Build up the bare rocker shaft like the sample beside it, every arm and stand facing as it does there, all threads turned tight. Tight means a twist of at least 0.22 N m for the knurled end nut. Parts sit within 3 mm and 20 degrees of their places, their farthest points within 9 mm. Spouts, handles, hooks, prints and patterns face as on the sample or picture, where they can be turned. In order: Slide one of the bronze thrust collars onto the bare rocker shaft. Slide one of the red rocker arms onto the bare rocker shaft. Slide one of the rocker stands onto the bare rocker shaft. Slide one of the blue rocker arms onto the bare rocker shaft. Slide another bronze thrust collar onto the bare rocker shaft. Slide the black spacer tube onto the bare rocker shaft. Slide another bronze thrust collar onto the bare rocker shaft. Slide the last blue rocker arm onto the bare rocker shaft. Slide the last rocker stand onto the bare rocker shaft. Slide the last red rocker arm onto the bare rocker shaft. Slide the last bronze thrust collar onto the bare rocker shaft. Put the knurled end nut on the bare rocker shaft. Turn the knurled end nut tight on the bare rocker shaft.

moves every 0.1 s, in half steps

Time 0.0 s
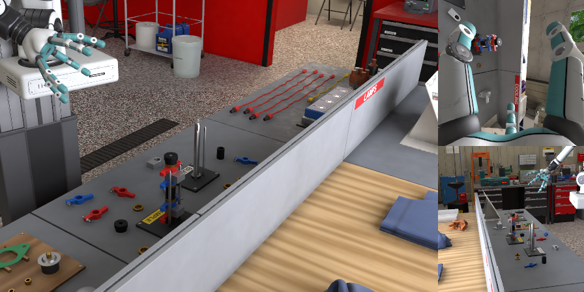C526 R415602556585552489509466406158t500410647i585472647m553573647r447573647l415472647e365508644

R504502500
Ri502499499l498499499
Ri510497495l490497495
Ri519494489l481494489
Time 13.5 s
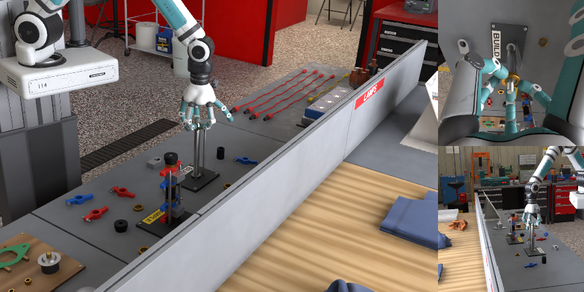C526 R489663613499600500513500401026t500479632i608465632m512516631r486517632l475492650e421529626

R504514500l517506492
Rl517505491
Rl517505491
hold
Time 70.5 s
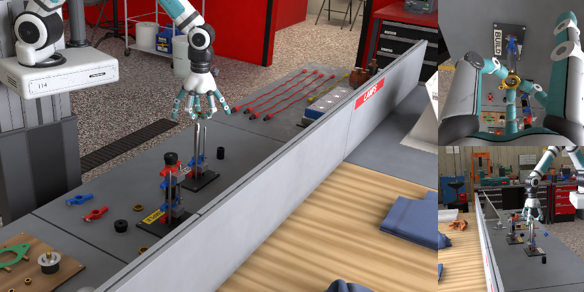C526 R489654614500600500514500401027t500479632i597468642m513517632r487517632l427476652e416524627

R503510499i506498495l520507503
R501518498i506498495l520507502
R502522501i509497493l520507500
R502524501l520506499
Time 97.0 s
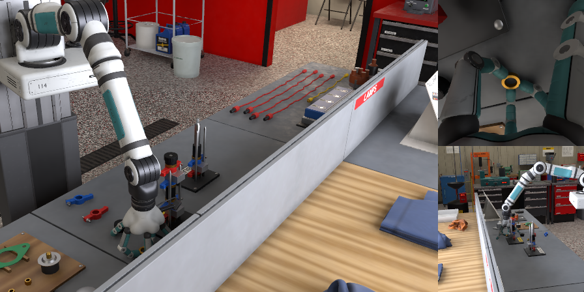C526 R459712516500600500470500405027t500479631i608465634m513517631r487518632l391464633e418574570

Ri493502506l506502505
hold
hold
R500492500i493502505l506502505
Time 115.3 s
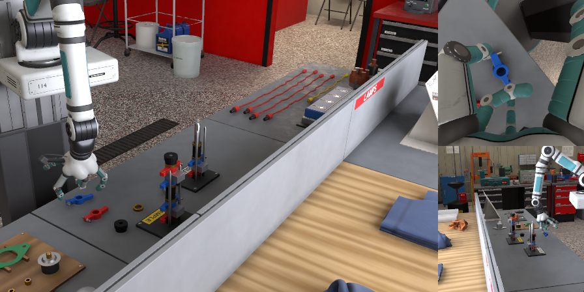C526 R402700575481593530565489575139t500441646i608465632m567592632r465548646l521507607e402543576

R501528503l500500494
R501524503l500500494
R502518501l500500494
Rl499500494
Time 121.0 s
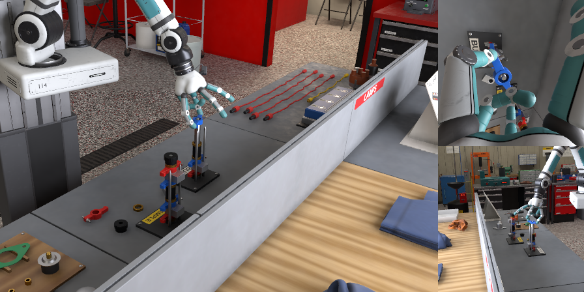C526 R491654612535593493511489401125t500451647i608465632m567592632r471540649l520506593e406518629

R502524501498500493500
R502520501498500489500
R498512499497500484500
R497504501496500477500
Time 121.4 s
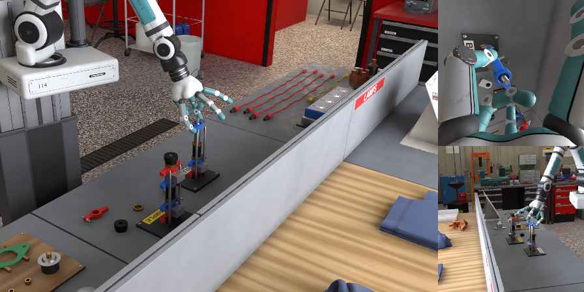C526 R491657612545589491509486401125t500451647i608465632m567592632r471540649l520506593e407519629

R497504503494500470500
R499504504493500467500
R499504504495510474500
R501506503497524484500
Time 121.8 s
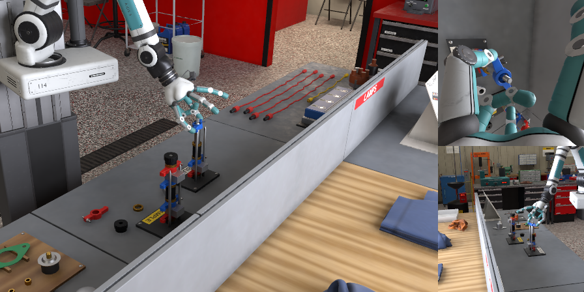C526 R490657612561577485500480402125t500451647i608465632m567592632r471540649l520506593e406519629

R504506501498530493500
R504504501499532497500
R504504501499534497500
R504506501498534495500
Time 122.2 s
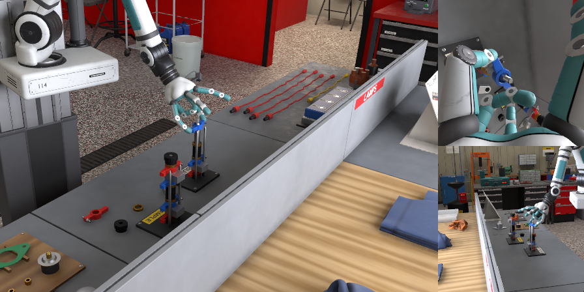C526 R490658612558575469476480405125t500451647i608465632m567592632r470540649l520506593e409520634

R501514503493524489500
R499522504489512483500
R497532503486504480500
R497540503487500478500
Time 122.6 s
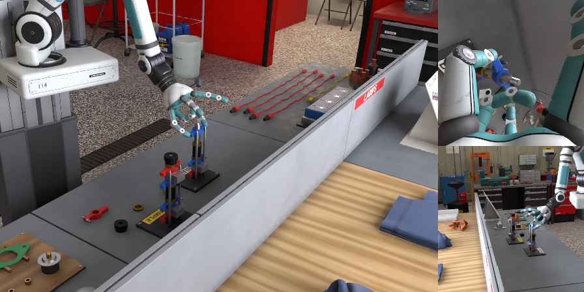C526 R489662612564564458465476410125t500451647i609465632m567592632r470540649l520506593e417525638

R499542504491500484500
R501538503495500492500
R502530501
R502522501
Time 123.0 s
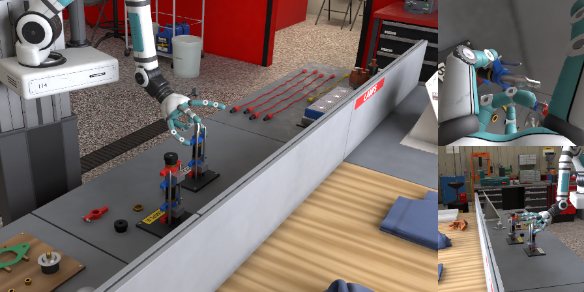C526 R489669613568559456463475411125t500452647i608465632m567592632r470540649l520506593e426533640

R502514501
hold
hold
Rt500490500r499499500
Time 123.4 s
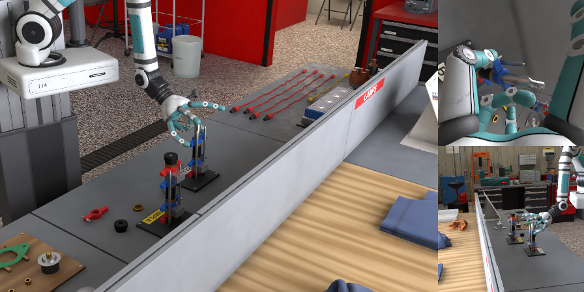C526 R489670613568559456463475410125t500452647i608465632m567592632r471540649l520506593e427534640

Rt500477498r490513499
Rt500472497r489515500
Rt500484498r490514499
Rt500504501r499502499
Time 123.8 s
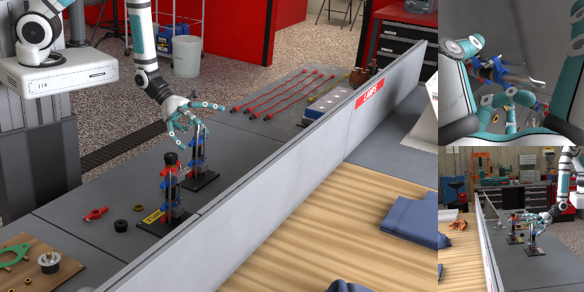C526 R489670613568559456463475410154t500426645i608465632m567592632r461554649l520506593e427534640

Rt500513502r503496499
Rt500512501r504495499
Rr503496499
Rt500503500
hold
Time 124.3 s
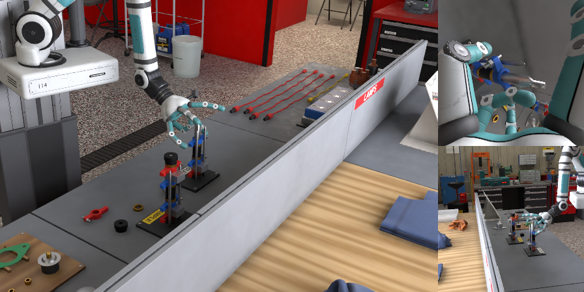C526 R489670613568559456463475410140t500440646i608465632m567592632r465548647l520506593e427534640

hold
hold
R491498507
R480494514
R472490517499496504500
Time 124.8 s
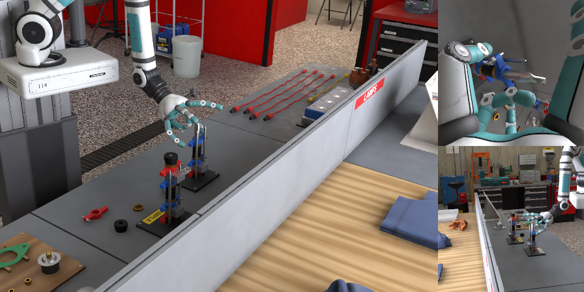C526 R486669614568559456463475410139t500441647i608465632m567592632r465548647l520506593e426533641

R469486514495492507500
R474480496489484517500
R483474477483474528500
R487474465481466533500
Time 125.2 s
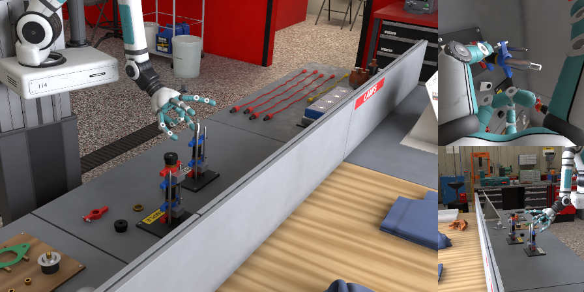C526 R480664614565564459479464409139t500441647i608465632m567592632r465548647l520506593e418526639

R489478466478462535500
R491480467479460533500
R492482469480460531500
R492486471480458531500
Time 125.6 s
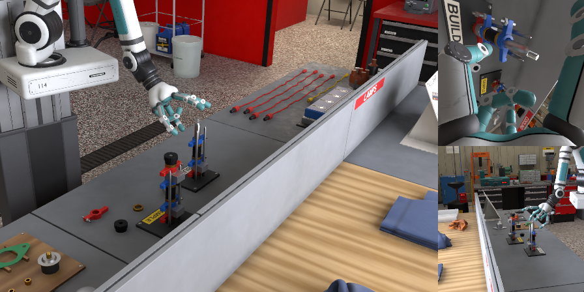C526 R477660607559573467516449415139t500441647i608465632m567592632r465548647l520506593e406518632

R493488472481458529500
R493488472479456526500
R493488472481456527500
R492492471481454527500
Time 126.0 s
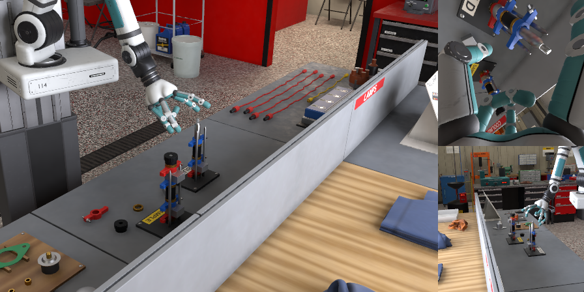C526 R474657601553581475553445435139t500441647i608465632m567592632r465548647l520506593e399515628

R491494473482454525500
R493494474485454524500
R492494476487456523500
R494498483489466517500
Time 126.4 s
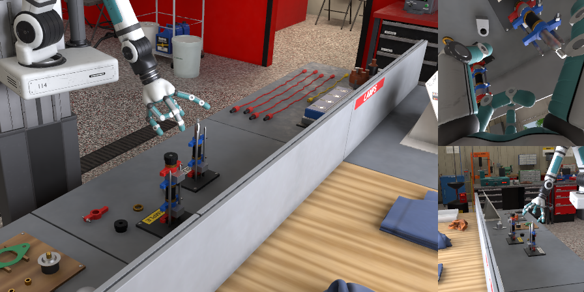C526 R471655595545587482581451466139t500441647i608465632m567592632r465548647l520506593e395514625

R498500489493480512500
R499502491495486509500
R500502494495486507500
R502500494498486506500
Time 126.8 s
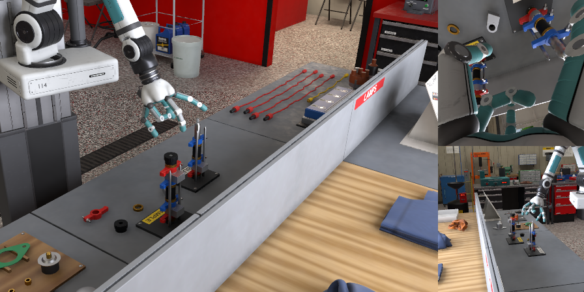C526 R470655593541590484588456480139t500441647i608465632m567592632r465548647l520506593e395514624

R500500494498486506500
R497502490496482509500
R493504485494468515500
R491506478492456521500
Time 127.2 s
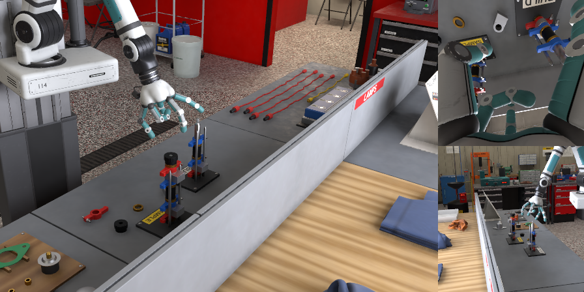C526 R468656591536592487593463497139t500441647i608465632m567592632r465548647l520506593e395514623

R490508475493450523500
R488514476493450523500
R485520477495450524500
R486526480499450525500
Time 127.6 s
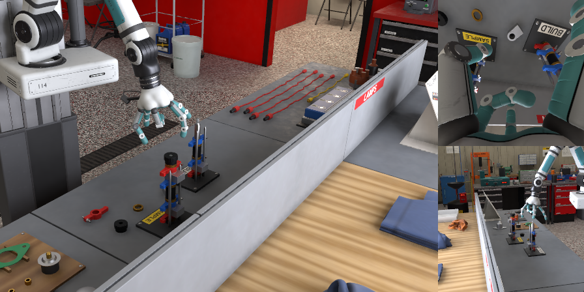C526 R465658586523597495592480534139t500441647i608465632m567592632r465548647l520506593e398516619

R488538481502456524500
R490554486505464521500
R494578493508480518500
R501598503509494516500
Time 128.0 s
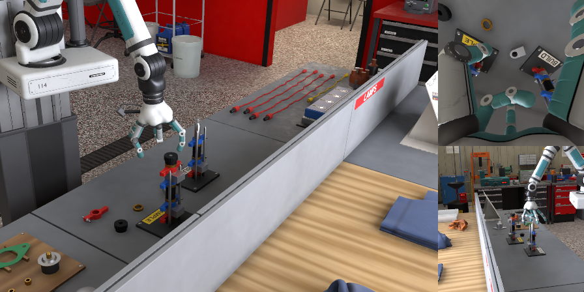C526 R461670583508600503582492557139t500441647i608465632m567592632r465548647l520506593e409524611

R515604512507496515500
R525600518506494513500
R533588521503494508500
R535572520503494503500
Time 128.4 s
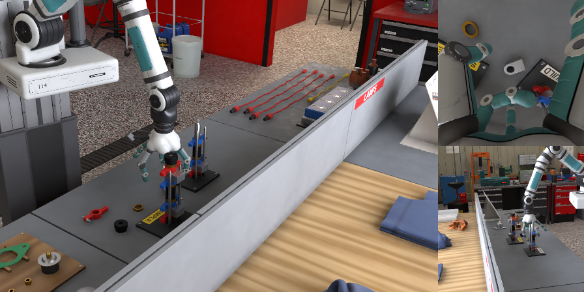C526 R465692586498600508580497560139t500441647i608465632m567592632r465548647l520506593e425540605

R529550513501494503500
R519530507
R510514502
hold
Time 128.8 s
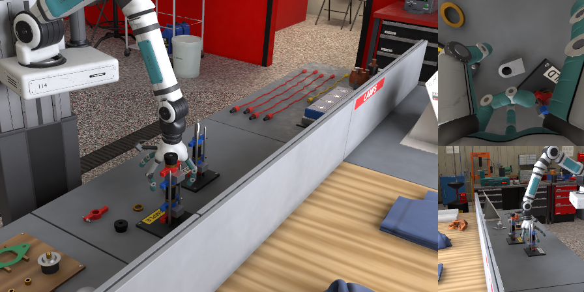C526 R470699588496600508578498562139t500441647i608465632m567592632r465548647l520506593e431547604

hold
Rt500502500r503497500
Rt500521500r509487500
hold
Rr509488500
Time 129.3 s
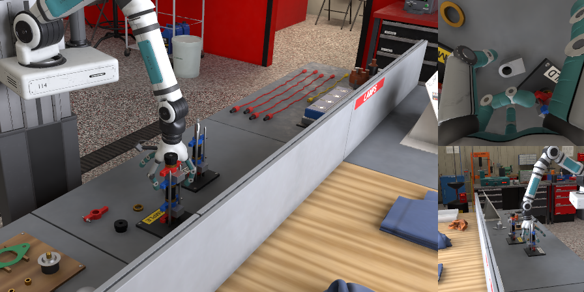C526 R470699588497600508578498562121t500456647i608465632m567592632r471539647l520506593e430547604

Rr506492500
Rt500501500
Rr502498499
hold
hold
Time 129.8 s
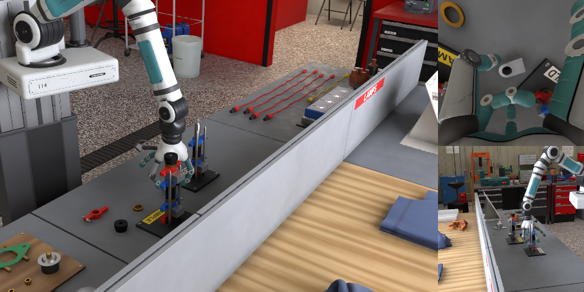C526 R470699588497600508578498562112t500461647i608465632m567592632r478531646l520506593e430547604

R502512501
R501522503500498500500
R503528503
R504526501
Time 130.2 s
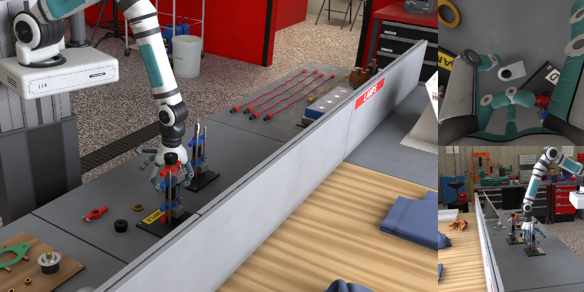C526 R470702589497600508578497563112t500461647i608465632m567592632r478531646l520506593e432549604

R502524501
R503518499
R503510499
hold
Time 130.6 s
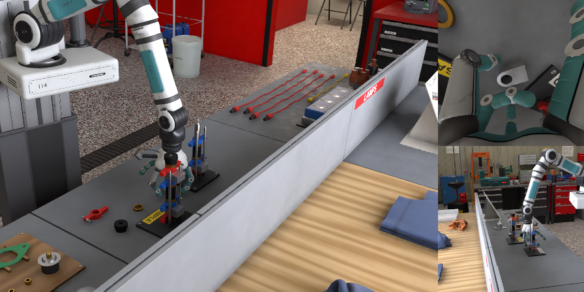C526 R469706589497600508578497563112t500461647i608465632m567592632r478531646l520506593e434552603

hold
Rt500515500r505493502
hold
Rr505493502
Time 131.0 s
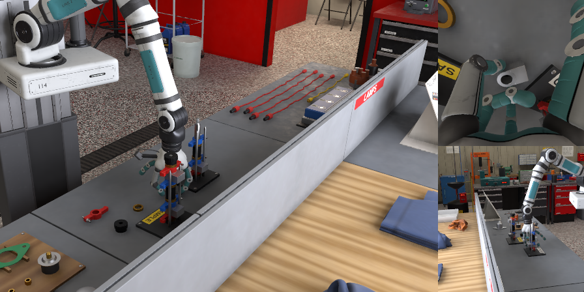C526 R469706589497600508578497563099t500474647i608465632m567592632r481526648l520506593e434552603

Rr506491499
Rr506491498
hold
Rr505493498
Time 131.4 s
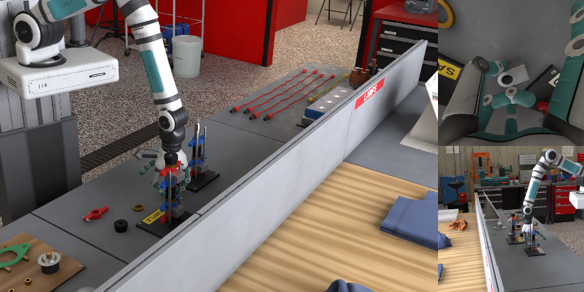C526 R469706589497600508578497563093t500475647i608465632m567592632r486520648l520506593e434552603

Rt500501499r506490497
Rr507488496
Rt500503498r507487494
Rt500506497r506487493
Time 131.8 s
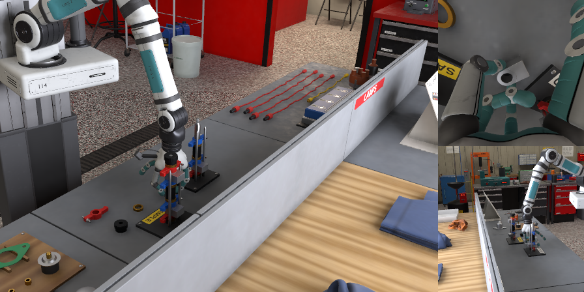C526 R469706589497600508578497563091t500472647i608465632m567592632r490516647l520506593e434552603

Rt500510496r504489494
R502500501
R502488501
R503472499
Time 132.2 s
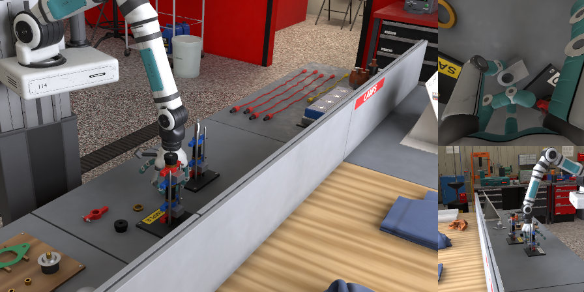C526 R469704589497600508578497563091t500473647i608465632m567592632r489517647l520506593e433551603

R499450497499502497500
R491432496498502495500
R479416494497504492500
R471408491497508492500
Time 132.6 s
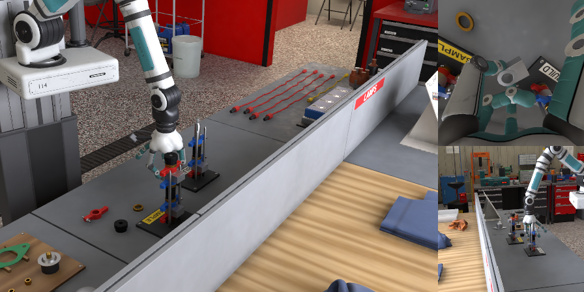C526 R466688587502600506579495561091t500473647i608465632m567592632r489517647l520506593e424538606

R473412492498522495500
R479420492499538497500
R486428492499550497500
R491436496499554497500
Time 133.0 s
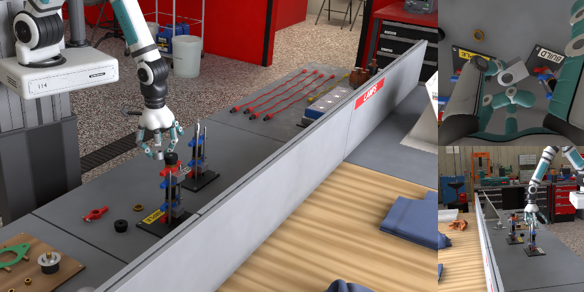C526 R461670586507600503594492534091t500473647i608465632m567592632r489517647l520506593e410525611

R500442500501554498500
R507444503501554498500
R513446505501554496500
R519448507502556494500
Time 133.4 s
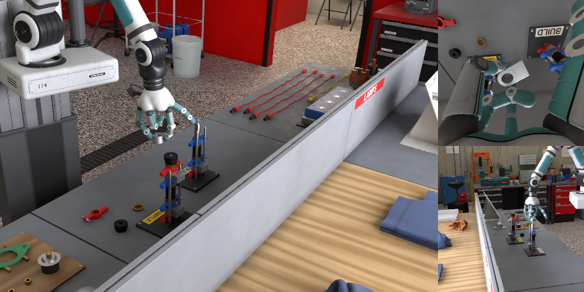C526 R462657587511599500599489493091t500473647i608465632m567592632r489517647l520506593e401518617

R524452509504556495500
R529456513504554495500
R534460517504554495500
R537462520506554496500
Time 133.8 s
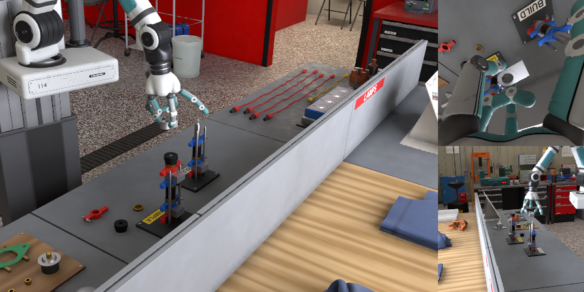C526 R468647590514599497587486453091t500473647i608465632m567592632r489517647l520506593e395515622

R542468524508554497500
R545474528508556497500
R549482534508556497500
R552488539509554499500
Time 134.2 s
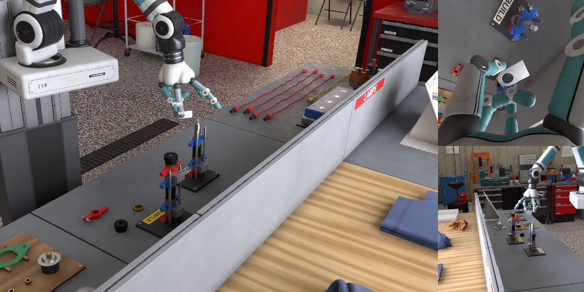C526 R478642596515599497560488421091t500473647i608465632m567592632r489517647l520506593e396514625

R551498545508554501500
R551508551510554502500
R546522554509548504500
R536530552506542507500
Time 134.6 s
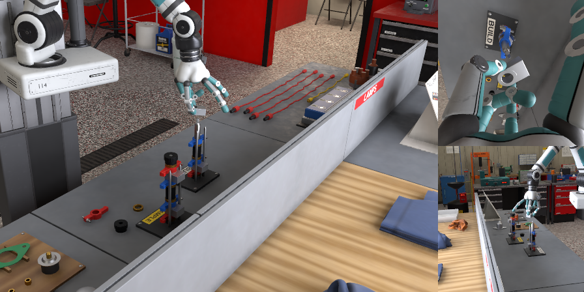C526 R488645608512599498526495404091t500473647i608465632m567592632r489517647l520506593e404518627

R525528541504530506500
R515522527505518504500
R508512514504510501500
hold
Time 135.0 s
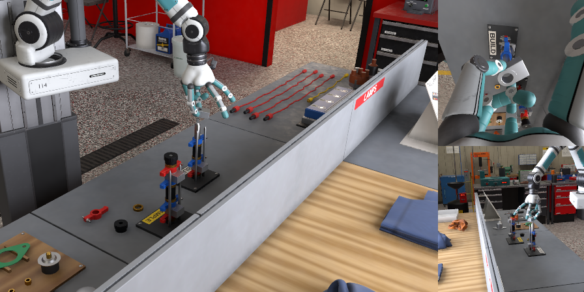C526 R490648613509600499513498401091t500473647i608465632m567592632r489517647l520506593e410520628

R503502499500500500500
R503502499
hold
R505510498
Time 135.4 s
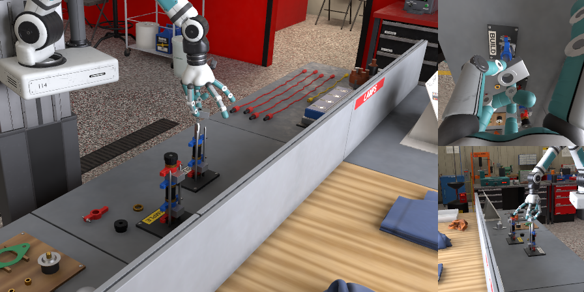C526 R490648613509600499514497401091t500473647i608465632m567592632r489517647l520506593e410520628

R506518496
R505524498
R504526500
R502528501
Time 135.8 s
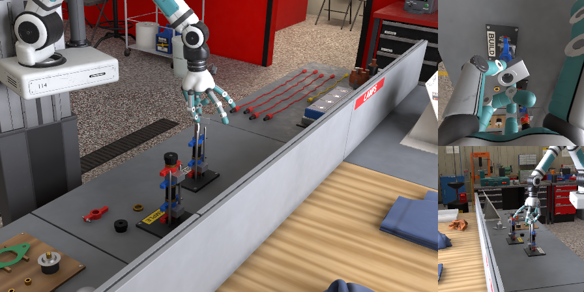C526 R490653613509600499514497401091t500473647i608465632m567592632r489517647l520506593e412522628

R500526500499500497500
R500520500497500490500
R498514499496500483500
R498506499497500475500
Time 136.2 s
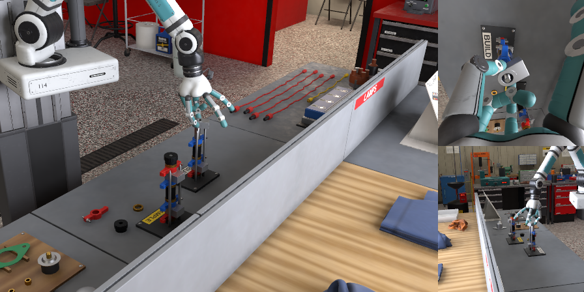C526 R490657612518598496513494401091t500473647i608465632m567592632r489517647l520506593e412522628

R497504501495500468500
R497502501494500466500
R497502503494500466500
R499502502497500475500
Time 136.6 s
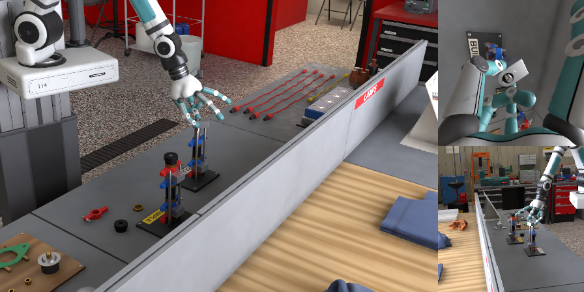C526 R489657613542591492511487401091t500473647i608465632m567592632r489517647l520506593e406519629

R502502501497500484500
R501502496496500488500
R503502499498500489500
R501502503500500489500t500503499r499500499
